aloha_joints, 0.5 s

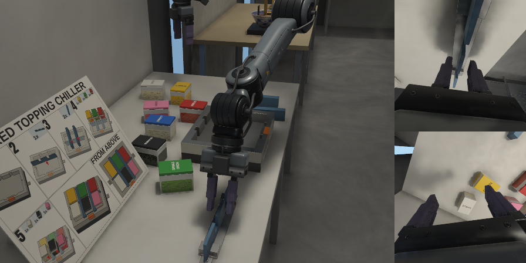R joints -28 6 -11 132 -1 -103 14, 256 -194 212, 0 0 -100, 0 100 0, 94. L joints 21 15 24 47 5 -50 15, 526 576 54, 27 28 -92, -72 69 0, 32. Torso joints 686. Base. Camera 859 1166 594, -38 -80 -47, -90 44 -2
[0.368, 0.262, 0.421, 0.812, 0.085, -0.874, 0.258, 0.34, -0.496, 0.104, -0.200, 2.310, -0.020, -1.803, 0.244, 1.00, 0.686, 0.000, 0.000, 0.000]

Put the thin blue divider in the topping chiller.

[0.388, 0.268, 0.417, 0.750, 0.084, -0.832, 0.260, 0.00, -0.496, 0.104, -0.199, 2.310, -0.020, -1.804, 0.243, 1.00, 0.686, 0.000, 0.000, 0.000]
